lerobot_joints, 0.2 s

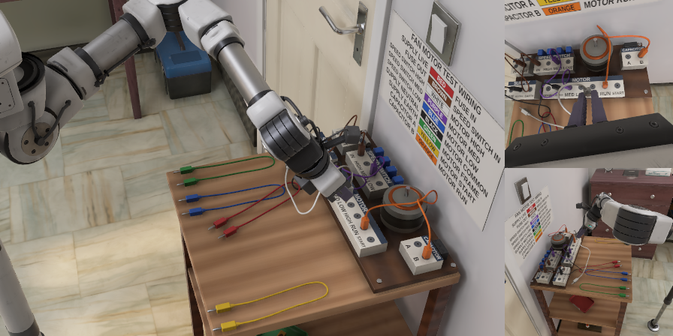R joints -15 107 99 114 113 77 83, 709 -312 939, 57 -8 -82, -14 -99 0, 10. Torso joints 623. Base. Camera 80 -944 1802, 41 61 -68, 83 -56 -1
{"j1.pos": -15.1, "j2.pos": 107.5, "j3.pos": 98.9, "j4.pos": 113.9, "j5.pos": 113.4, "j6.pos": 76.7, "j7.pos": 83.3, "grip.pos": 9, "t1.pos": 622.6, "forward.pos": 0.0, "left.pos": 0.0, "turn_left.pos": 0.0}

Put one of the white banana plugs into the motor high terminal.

{"j1.pos": -17.4, "j2.pos": 105.9, "j3.pos": 101.6, "j4.pos": 114.4, "j5.pos": 121.4, "j6.pos": 68.6, "j7.pos": 89.5, "grip.pos": 0, "t1.pos": 622.6, "forward.pos": 0.0, "left.pos": 0.0, "turn_left.pos": 0.0}
